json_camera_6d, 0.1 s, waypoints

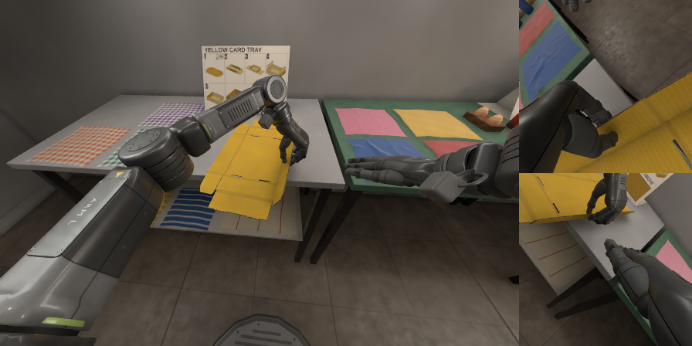R 250 57 373, 2 70 71, -28 -68 68, 29, tips 56 103 74, 26 141 101, 5 154 102, -18 145 97, -40 123 85. L 97 -40 567, -12 67 73, -96 -25 8, 6, tips 15 -34 125, 21 -53 126, 4 -57 125, -12 -57 122, -28 -58 109. Base. Head 6 36. Camera 1265, -2 -70 -71
{"right": {"position": [0.250, 0.057, 0.373], "rotation": [-0.960, 0.211, -0.183, -0.278, -0.678, 0.680], "gripper": 0.029, "thumb": [0.056, 0.103, 0.074], "index": [0.026, 0.141, 0.101], "middle": [0.005, 0.154, 0.102], "ring": [-0.018, 0.145, 0.097], "little": [-0.040, 0.123, 0.085]}, "left": {"position": [0.097, -0.040, 0.567], "rotation": [-0.240, 0.693, -0.680, -0.964, -0.255, 0.080], "gripper": 0.006, "thumb": [0.015, -0.034, 0.125], "index": [0.021, -0.053, 0.126], "middle": [0.004, -0.057, 0.125], "ring": [-0.012, -0.057, 0.122], "little": [-0.028, -0.058, 0.109]}, "base": [0.000, 0.000, 0.000], "head": [0.106, 0.627]}

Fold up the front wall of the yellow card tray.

{"right": {"position": [0.250, 0.057, 0.373], "rotation": [-0.960, 0.213, -0.184, -0.281, -0.677, 0.681], "gripper": 0.028, "thumb": [0.056, 0.103, 0.074], "index": [0.027, 0.143, 0.097], "middle": [0.005, 0.154, 0.102], "ring": [-0.018, 0.144, 0.098], "little": [-0.039, 0.123, 0.085]}, "left": {"position": [0.097, -0.040, 0.567], "rotation": [-0.236, 0.695, -0.679, -0.964, -0.253, 0.077], "gripper": 0.000, "thumb": [0.015, -0.038, 0.125], "index": [0.021, -0.050, 0.126], "middle": [0.004, -0.052, 0.125], "ring": [-0.012, -0.052, 0.122], "little": [-0.028, -0.053, 0.109]}, "base": [0.000, 0.000, 0.000], "head": [0.110, 0.627]}
